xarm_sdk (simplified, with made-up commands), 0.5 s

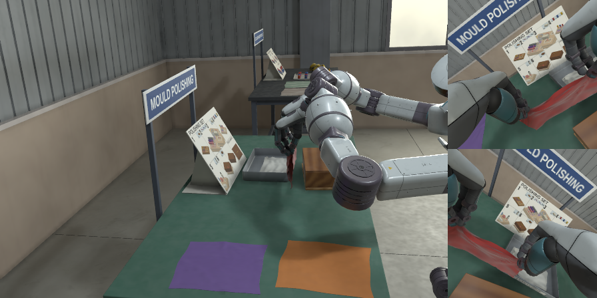R 746 -208 202, 1 -1 -100, 100 -1 1, 0, tips 22 51 152, 29 68 154, 6 66 153. L 750 -19 200, 1 -1 -100, -100 1 -1, 0, tips 20 -51 154, 32 -58 154, 6 -60 154. Base. Camera 627 1549 733, 22 -92 -31, -98 -21 -6
right.set_servo_cartesian([745.8, -207.9, 201.9, 179.6, 0.6, 89.5])
right.set_gripper_position(0)
right.move_thumb(21.7, 51.0, 151.7)
right.move_index(29.3, 67.9, 154.0)
right.move_middle(5.6, 65.6, 152.7)
left.set_servo_cartesian([749.8, -18.9, 200.3, -179.7, -0.4, -90.8])
left.set_gripper_position(0)
left.move_thumb(20.5, -50.5, 153.5)
left.move_index(32.4, -58.3, 153.6)
left.move_middle(6.3, -60.3, 154.2)
base.move(0.0, 0.0, 0.0)

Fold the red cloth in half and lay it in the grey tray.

right.set_servo_cartesian([745.4, -278.6, 200.7, 179.5, 0.5, 89.5])
right.move_thumb(24.2, 69.3, 144.5)
right.move_index(29.2, 54.3, 148.7)
right.move_middle(6.0, 61.5, 150.8)
left.set_servo_cartesian([749.7, -90.8, 199.7, -179.6, -0.2, -90.7])
left.move_thumb(23.7, -76.0, 143.0)
left.move_index(29.0, -46.5, 148.2)
left.move_middle(6.5, -53.1, 150.4)
base.move(0.0, -0.2, 0.0)
